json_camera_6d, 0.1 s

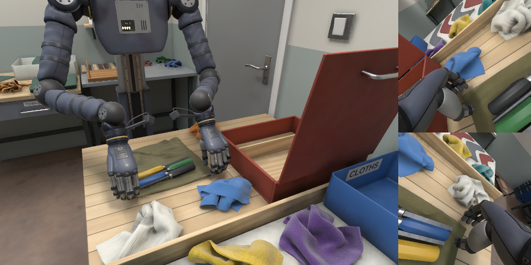R -196 163 712, -2 88 48, 40 44 -80, 39, tips 15 20 124, 21 74 125, 4 74 125, -13 75 122, -27 76 109. L 35 114 810, -2 88 47, -45 -43 79, 39, tips 15 -20 124, 21 -74 126, 4 -74 125, -12 -74 122, -28 -77 109. Base. Camera 1304, 1 -89 -46
{"right": {"position": [-0.196, 0.163, 0.712], "rotation": [0.914, -0.178, 0.364, 0.405, 0.442, -0.800], "gripper": 0.039, "thumb": [0.015, 0.020, 0.124], "index": [0.021, 0.074, 0.125], "middle": [0.004, 0.074, 0.125], "ring": [-0.013, 0.075, 0.122], "little": [-0.027, 0.076, 0.109]}, "left": {"position": [0.035, 0.114, 0.810], "rotation": [-0.894, 0.197, -0.403, -0.448, -0.427, 0.786], "gripper": 0.039, "thumb": [0.015, -0.020, 0.124], "index": [0.021, -0.074, 0.126], "middle": [0.004, -0.074, 0.125], "ring": [-0.012, -0.074, 0.122], "little": [-0.028, -0.077, 0.109]}, "base": [0.000, 0.000, 0.000]}

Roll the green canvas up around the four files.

{"right": {"position": [-0.196, 0.170, 0.716], "rotation": [0.913, -0.180, 0.366, 0.407, 0.441, -0.800], "gripper": 0.039, "thumb": [0.015, 0.020, 0.124], "index": [0.021, 0.074, 0.125], "middle": [0.004, 0.073, 0.125], "ring": [-0.013, 0.075, 0.122], "little": [-0.027, 0.077, 0.109]}, "left": {"position": [0.035, 0.122, 0.814], "rotation": [-0.894, 0.197, -0.402, -0.448, -0.426, 0.786], "gripper": 0.038, "thumb": [0.015, -0.020, 0.125], "index": [0.021, -0.073, 0.126], "middle": [0.004, -0.074, 0.125], "ring": [-0.012, -0.074, 0.122], "little": [-0.028, -0.078, 0.109]}, "base": [0.000, 0.000, 0.000]}
